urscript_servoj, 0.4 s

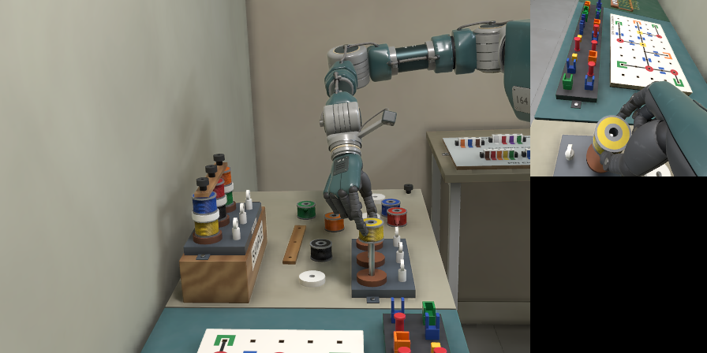R joints 85 34 -98 93 91 -37 25, 560 58 137, -23 30 -92, 78 62 1, 28, tips 15 16 124, 15 74 125, 6 45 63, -10 42 56, -22 42 51. Torso joints 701. Base. Camera 1220 1091 620, -38 -87 -30, -91 42 -6
servoj([1.4782, 0.5872, -1.7049, 1.6179, 1.5826, -0.6442, 0.4448])
rq_move(181)
set_thumb([0.015, 0.016, 0.124])
set_index([0.015, 0.074, 0.125])
set_middle([0.006, 0.045, 0.063])
set_ring([-0.010, 0.042, 0.056])
set_little([-0.022, 0.042, 0.051])
set_torso([0.701])
set_base([0.000, 0.000, 0.0000])

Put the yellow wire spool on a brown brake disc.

servoj([1.4042, 0.5637, -1.7431, 1.5667, 1.5478, -0.5670, 0.4139])
rq_move(221)
set_thumb([0.015, 0.030, 0.122])
set_index([0.016, 0.061, 0.123])
set_little([-0.021, 0.041, 0.051])
